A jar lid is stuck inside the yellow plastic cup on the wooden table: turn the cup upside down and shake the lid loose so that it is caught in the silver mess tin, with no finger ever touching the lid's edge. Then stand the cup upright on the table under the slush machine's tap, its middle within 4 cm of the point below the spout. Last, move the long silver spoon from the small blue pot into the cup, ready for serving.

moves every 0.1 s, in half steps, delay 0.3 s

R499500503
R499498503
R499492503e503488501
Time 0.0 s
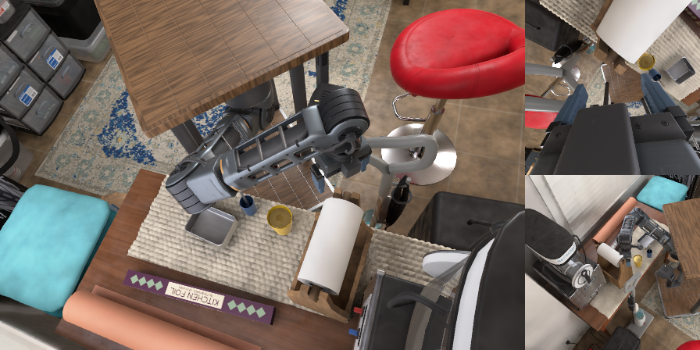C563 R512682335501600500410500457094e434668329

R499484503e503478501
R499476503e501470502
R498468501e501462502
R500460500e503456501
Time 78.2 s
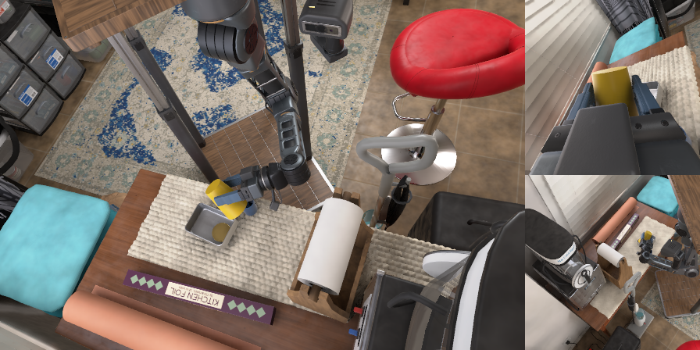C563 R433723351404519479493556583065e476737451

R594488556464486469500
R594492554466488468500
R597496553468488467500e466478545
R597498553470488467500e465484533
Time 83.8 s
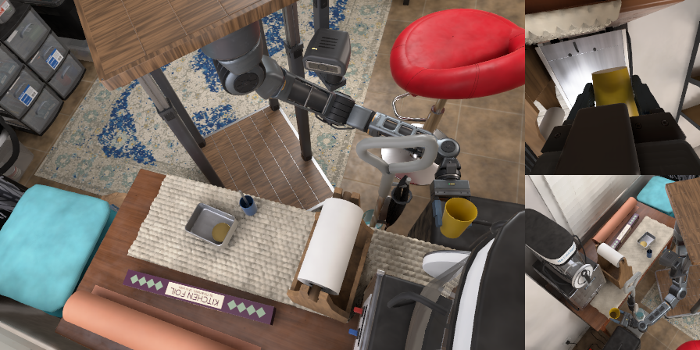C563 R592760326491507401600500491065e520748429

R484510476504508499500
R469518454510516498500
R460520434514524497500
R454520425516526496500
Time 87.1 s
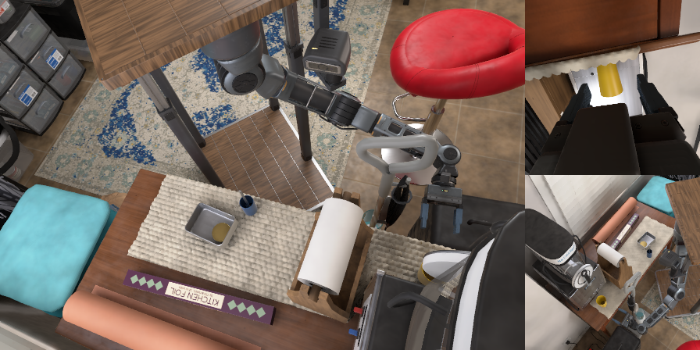C563 R590774333479523405598499478081e524744431

R488474603527502487497e484478586
R466480601525502488500e467488586
R445486590521504488500e449500580
R425494578515506488500e434514568
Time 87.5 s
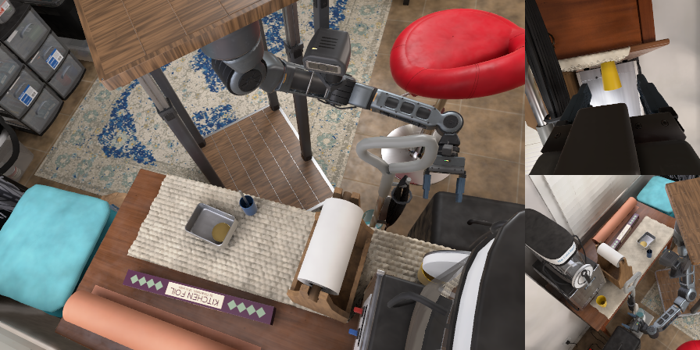C563 R591768355483543411598496479081e521740449

R409500565509506490497e422524558
R402502551505508492500e417528547
R395500538502512493497e417532530
R389500530500516496500e409550498
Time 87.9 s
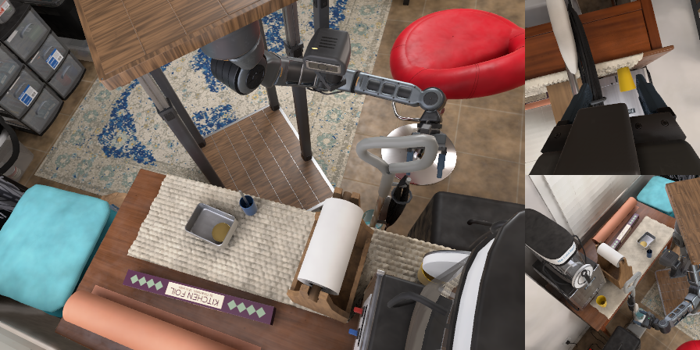C563 R577766372485555418597490476075e507743464

R388498520499518496497e412556476
R386494510497520499500e421544483
R382488505496524500497e434526495
R384486500494526502500e448514503
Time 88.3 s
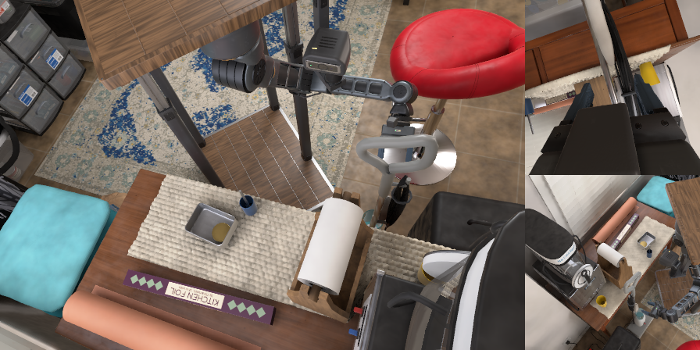C563 R555766379480556419593486467069e487753465

R383482491495530504497e456508504
R385478486496532506500e477490524
R385474484496534506497e494476541
R384472482495536508500
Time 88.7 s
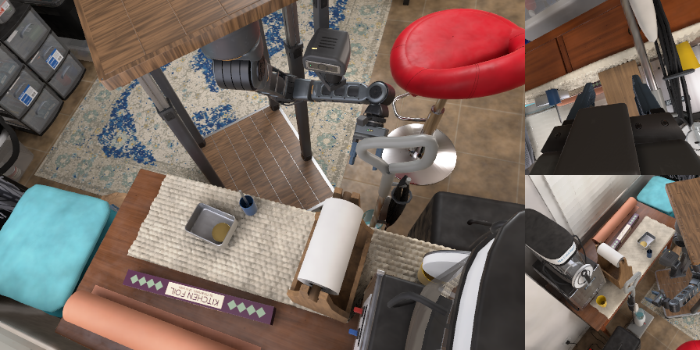C563 R531762379466553422587485452063e474758465

R387470479495536510497e503502497
R387468475498538511500e507510480
R391466473500540511497e520508479
R391466473500540511500e535500484
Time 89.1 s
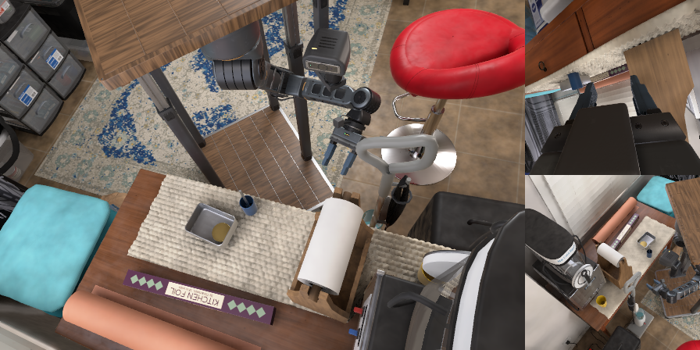C563 R507756375446549431574488433057e471755469

R393466473500540511497e547496488
R393466473501540513500e565488490
R395468472502538512497e586478490
R394472470504538511500e583490466
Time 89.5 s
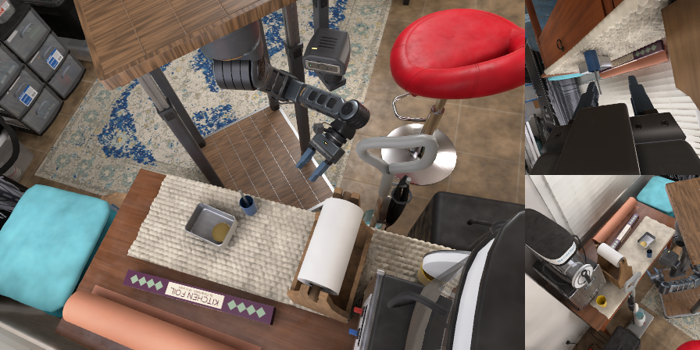C563 R484749370426544450553493415051e477756466

R406482472504534509497
R422494476501526508500
R449502485501514504497
R476502494501504502500
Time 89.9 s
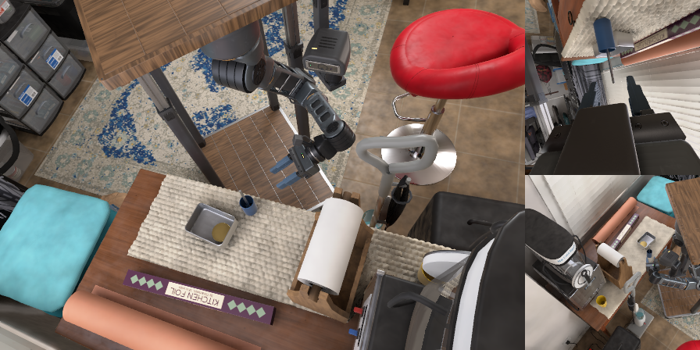C563 R463743364412539474528499404045e492754460

R494502500500500500497
hold
R498502501500500500497
R486506497500502500500
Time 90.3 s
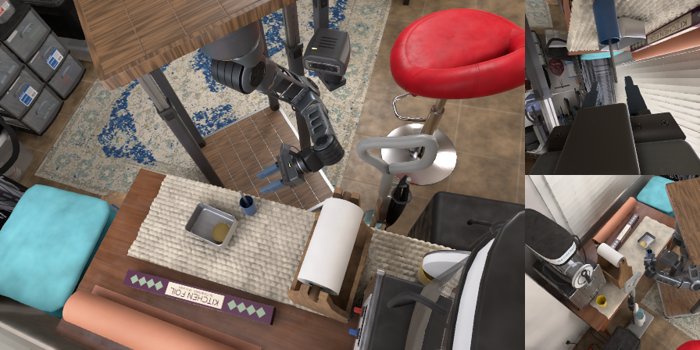C563 R456743362410538480522500402039e493756455

R467510491498506501497
R447514486498510501500
R433518483500510500500
R434518485500508500500
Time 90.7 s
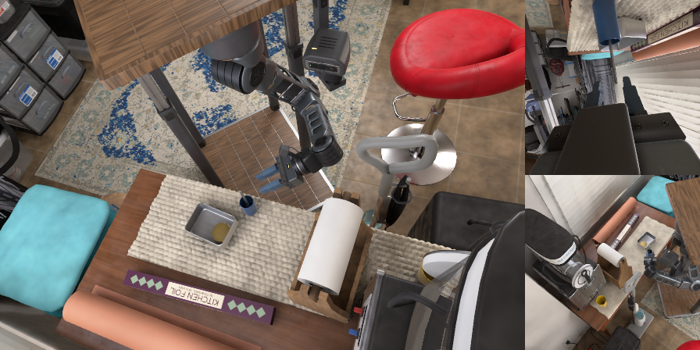C563 R453744361409538481520500402033e492757454

R441514486500506500500
R454508492
R464506497
R478504498
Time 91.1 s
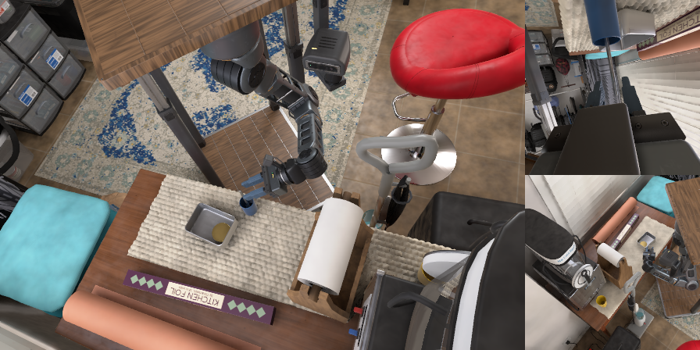C563 R440747358408537487514500401033e491760448

R491502499
hold
hold
R498502501500500500496
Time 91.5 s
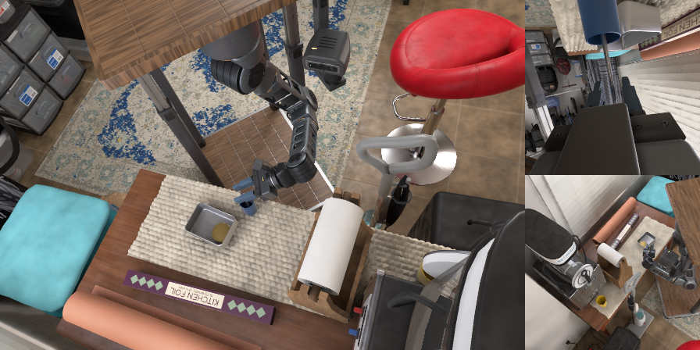C563 R435747357408537488514500401033e491760447

hold
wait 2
R499502503500500500496
hold
R498502501500500500496
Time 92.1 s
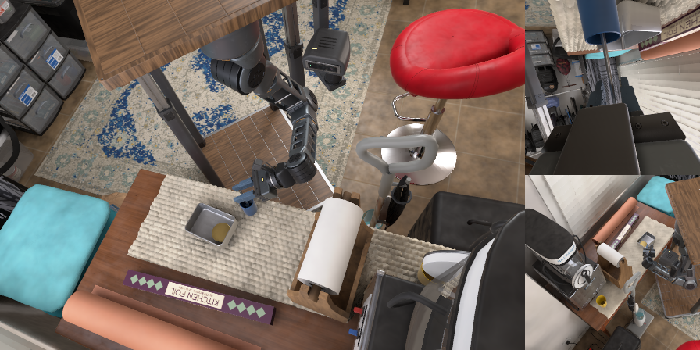C563 R435748357408537488514500401029e491761447

hold
R498502501500500500496
hold
R499500503499500498496
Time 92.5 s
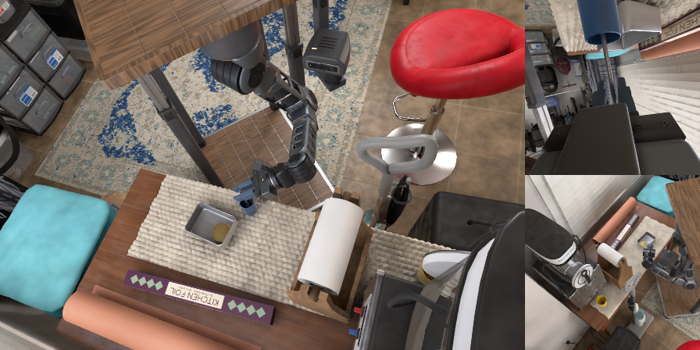C563 R435748357408537488513500401021e491761447

hold
R499502503500500500497
hold
R498502501500500500497
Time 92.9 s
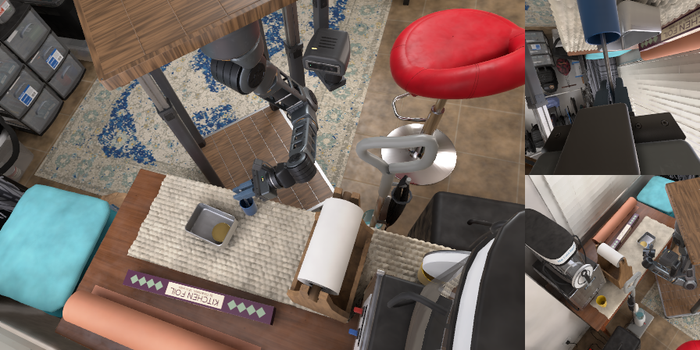C563 R435747357408538488514500401013e491760447

hold
hold
hold
hold
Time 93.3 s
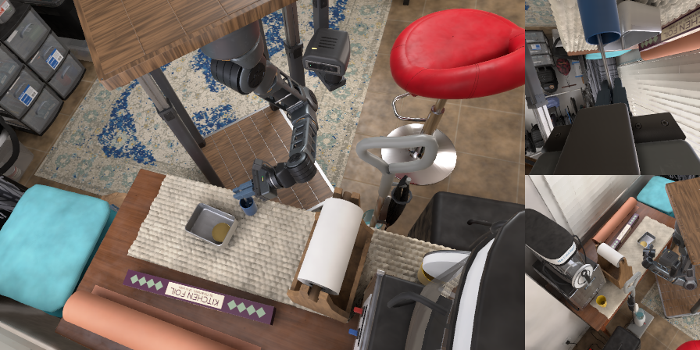C563 R435748357408538488514500401008e491760447

hold
hold
hold
R496504501
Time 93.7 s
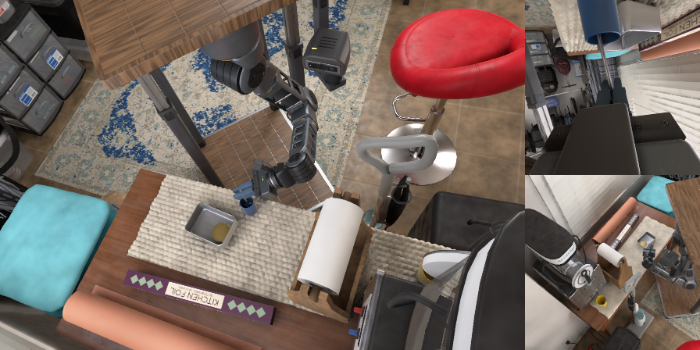C563 R435748357408538488514500401008e491760447

hold
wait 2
R508474503498500507500
R517442504497500514500
R524414506495500521500
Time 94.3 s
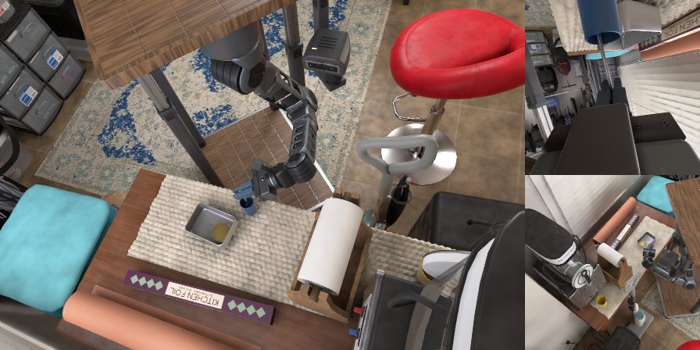C563 R435748357408538488513500401008e491760447

R530400510499500524500
R539398519507498525500
R549412533520494524500
R557438549533488519500
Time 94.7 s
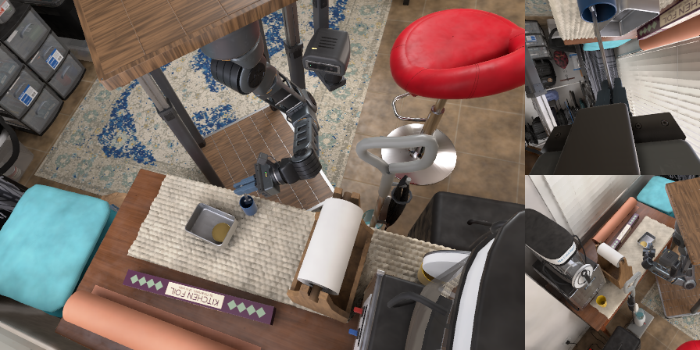C563 R439734357405527487514500401008e489763443

R566462560543484516500
R579484560539480506500
R592498555530476499500
R601510545518474491500
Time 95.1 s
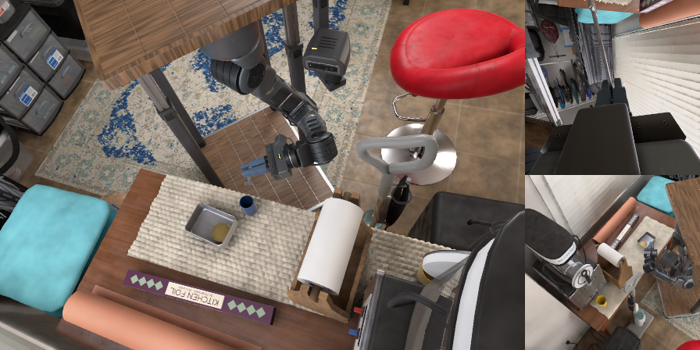C563 R451717365402515484519520404008e492759449

R607518538506474483500e517452566
R610524530500476477500e517458549
R611528526496476474500e510476526
R613530521495478470500e506494504
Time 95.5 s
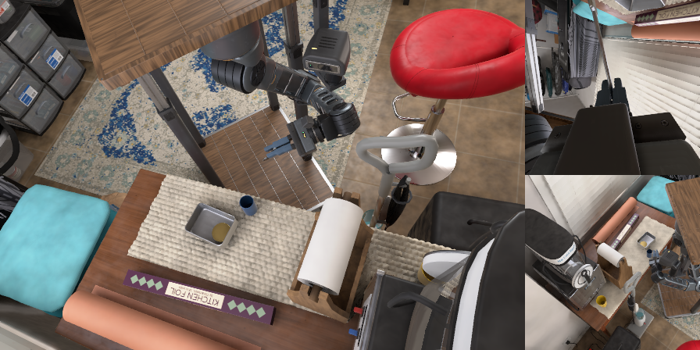C563 R471717375407521470536536414008e495750465

R613532516494478468500e513494499
R614532512494478468500e521484505
R618532510496480467500e528476511
R619530508496480467500e533468513
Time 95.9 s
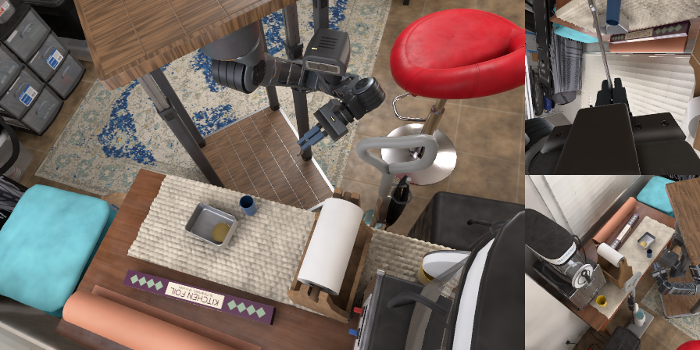C563 R496722380419537454556524421008e496747468

R619530503499480468500e536462521
R620528499499478470500e542452525
R620524495500478472500e544446526
R620522488501478474500e544454513
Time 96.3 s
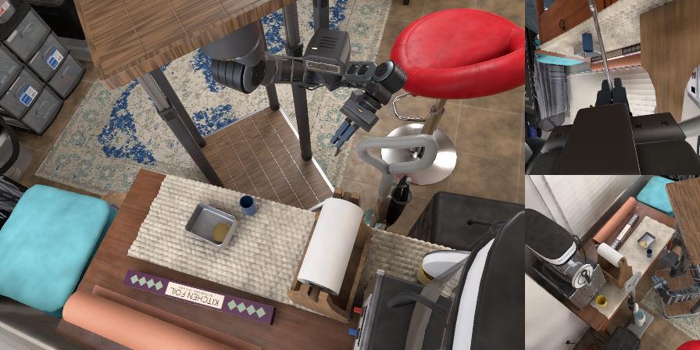C563 R520728381437551442571507430008e501742471

R619520480500476478500e543468494
R618514472498474484500e542478482
R614508463495470487500e542482475
R610502451493468492500e539490468
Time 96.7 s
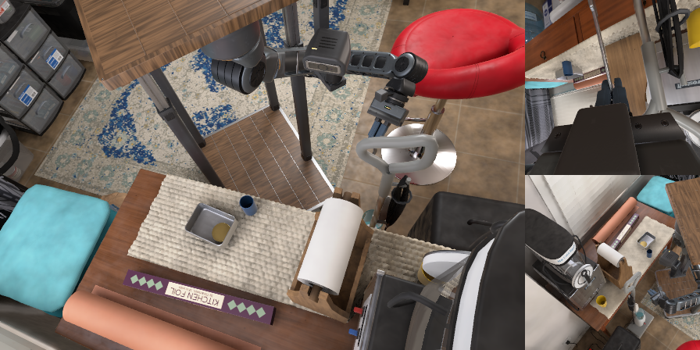C563 R546733379457561434581493442008e510733473

R606496442489466498500e539494462
R597490430484464502500e536500454
R591484420478462504500e530508450
R581478409473464508500e528514444
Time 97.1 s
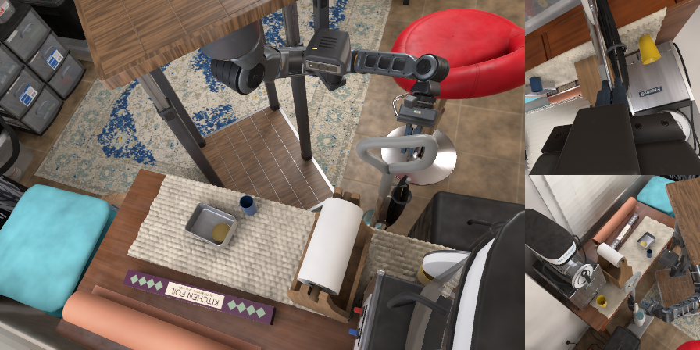C563 R570734370476561424591486460008e518731466

R568472403469468510500e524516439
R552464396466472511500e520518435
R536460392465478514500e518518431
R509460389466492513500e518516429
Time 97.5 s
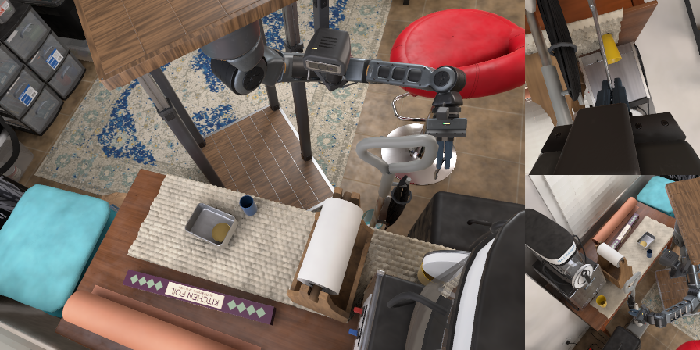C563 R588730353494547412598487486008e524734454

R485460390468504512500e518512429
R462462395474514510500e518506431
R445466401479522508500e520498435
R431472404485528506500e521492436
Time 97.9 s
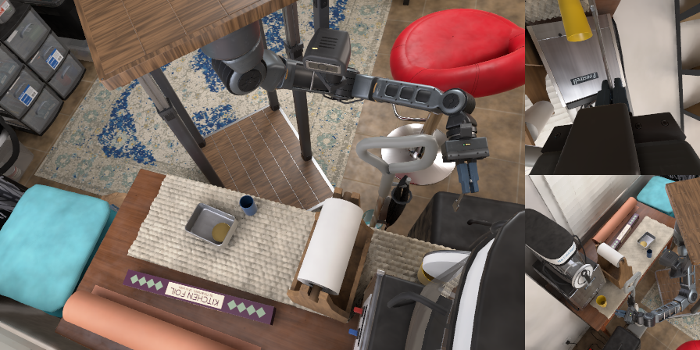C563 R594722330499524403600495498008e528737439

R429480410491528504500e521488438
R441488420494520502500e518488446
R461496438497510499500e512490459
R477500464497504499500e508494477
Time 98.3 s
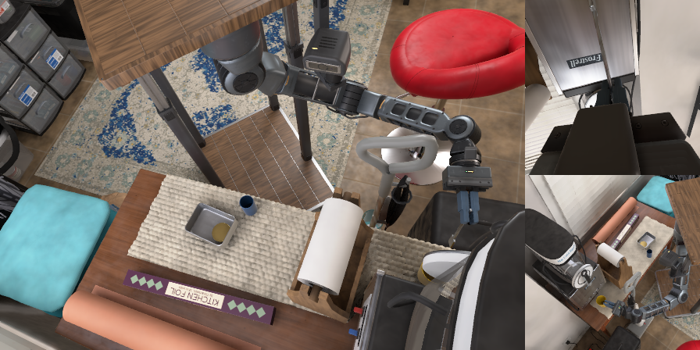C563 R582715309482511402598500482008e532736426

R491500488500502500500e505496492
Re504496499
R497500503500500500500
R499504503
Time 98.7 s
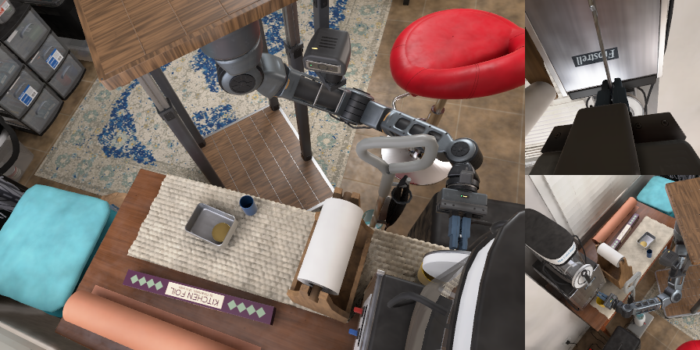C563 R575715298475509404597500474008e533735420

R499522503
R497544503
R498562505
R499568503e480524493
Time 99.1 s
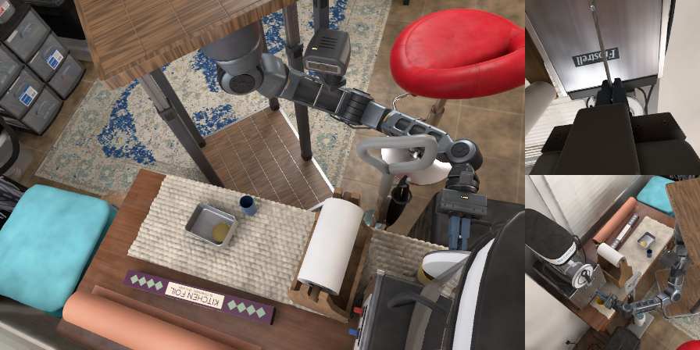C563 R575715298474509404597500474008e533736420

R499572503e479524489
R499572503e481520490
R499568503e484516491
R498562501e486514491
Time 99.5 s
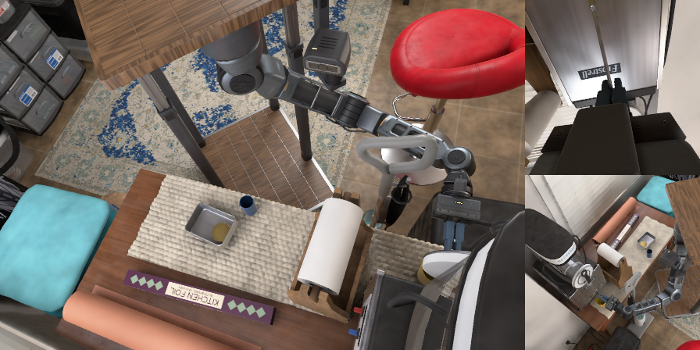C563 R575728299474509404597500474008e528741419

R498546501
R498530501
R496524501
R496520501
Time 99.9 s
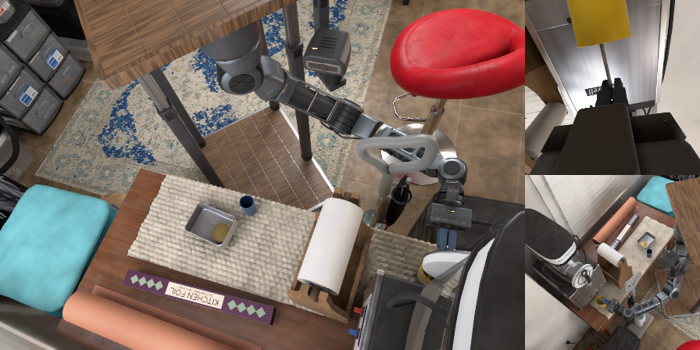C563 R575742299474509404597500474008e525745417

R498512501
hold
hold
hold
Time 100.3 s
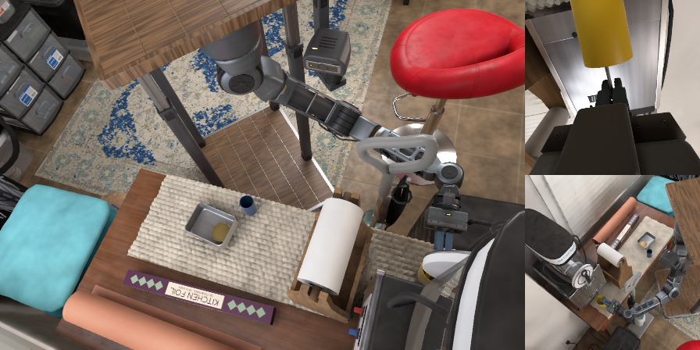C563 R575747299474509404597500474008e524746417

hold
hold
R498498501
hold
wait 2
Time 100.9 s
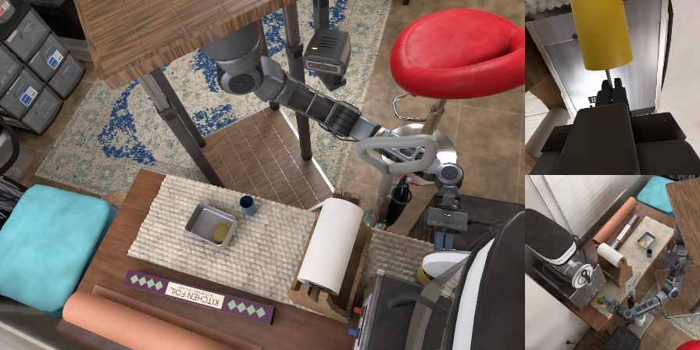C563 R575747299474509404597500474008e524745417

R498500501500500500513
hold
hold
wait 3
R500498511500500500540
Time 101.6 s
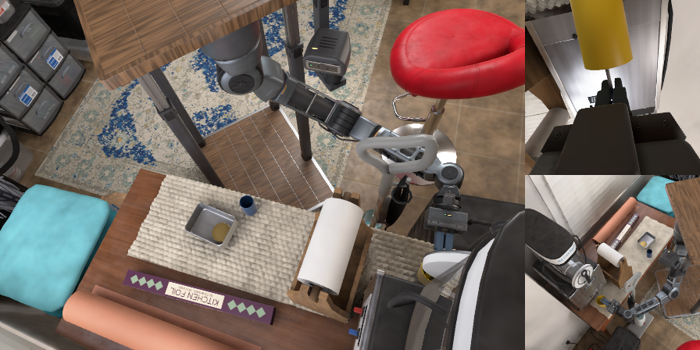C563 R575747299474509404597500474018e524745417

R504496526
R510492548
R515488567e494504534
R519482576
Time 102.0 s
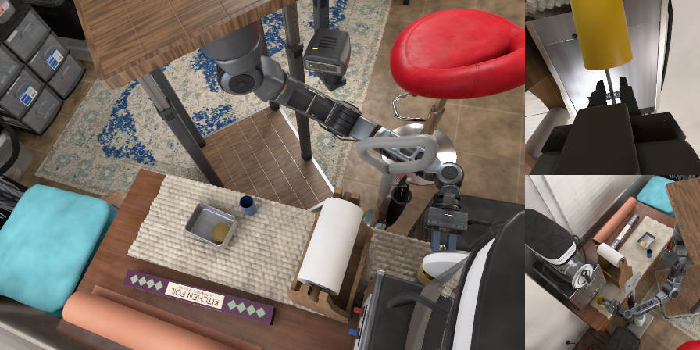C563 R576747300474509404597500474035e524746418

R518480579
R517480571
R511484556
R507488534
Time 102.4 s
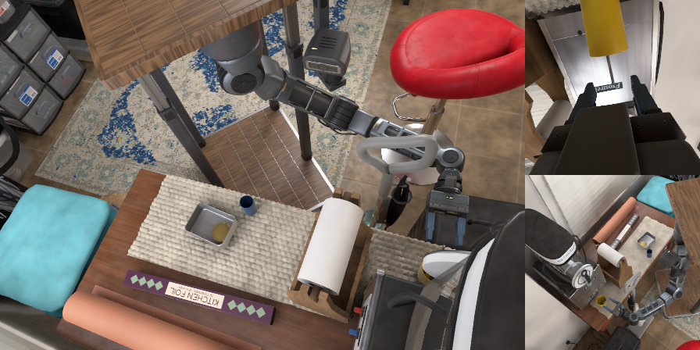C563 R579744314475509404597501475061e522746426

R501494515
hold
hold
hold
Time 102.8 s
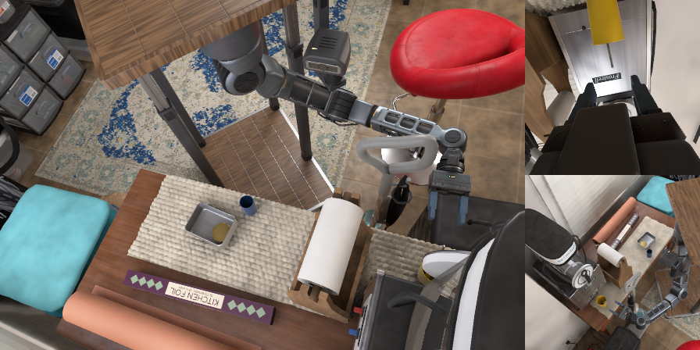C563 R582741324474509404597501474061e522745431

R498500501
hold
hold
hold
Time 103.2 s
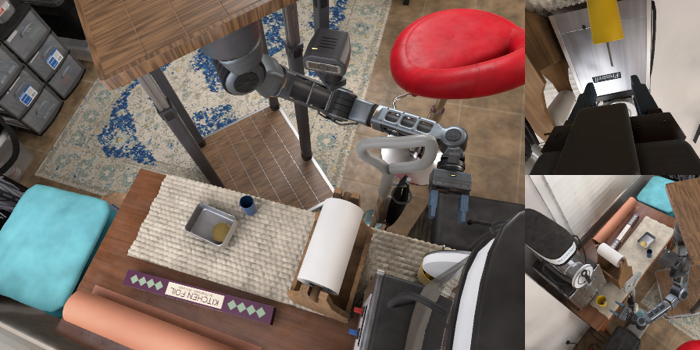C563 R582741324474509404597501474061e522745431

hold
hold
hold
hold
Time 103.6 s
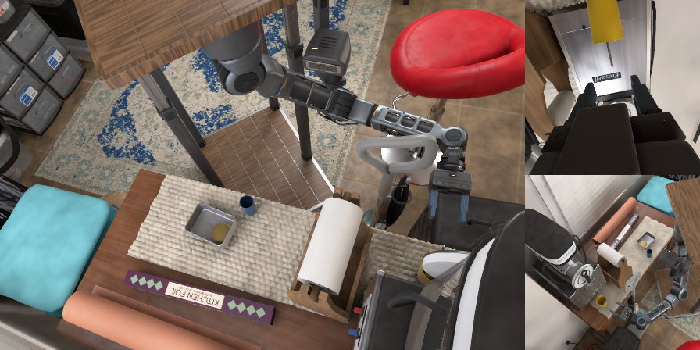C563 R582741324474509404597501474061e523745431

done
